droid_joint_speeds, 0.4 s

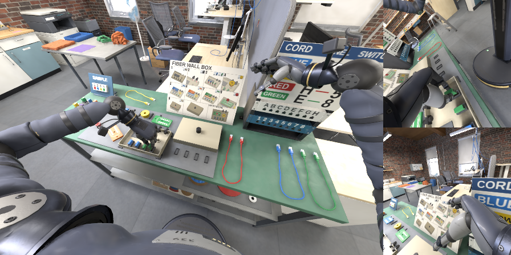R joints 57 44 -31 108 -107 58 -131, 586 -114 333, 12 75 -65, 95 11 30, 96, tips 15 -12 123, 21 106 124, 4 106 125, -13 107 122, -28 104 102. L joints 48 72 -59 110 110 -69 -68, 404 271 60, 0 0 -100, 9 100 0, 0, tips 15 -36 124, 17 -55 126, 7 -45 63, -10 -42 56, -22 -42 51. Torso joints 703. Base. Camera 126 17 562, 64 14 -76, 21 -98 0

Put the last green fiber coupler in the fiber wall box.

[0.00, 0.00, 0.00, 0.00, 0.00, 0.00, 0.00, 0.00, 0.000, 0.000, 0.000, 0.000, 0.000, 0.000, 0.000, 0.000, 0.000, 0.000, 0.000, 0.000, 0.000, 0.000, 0.000, -0.02, 0.00, -0.01, -0.01, 0.00, 0.02, -0.02, 0.99, 0.000, 0.000, 0.000, 0.000, 0.000, 0.000, 0.000, 0.000, 0.000, 0.000, 0.000, 0.000, 0.000, 0.000, 0.000, 0.000, 0.000, 0.000, 0.000]
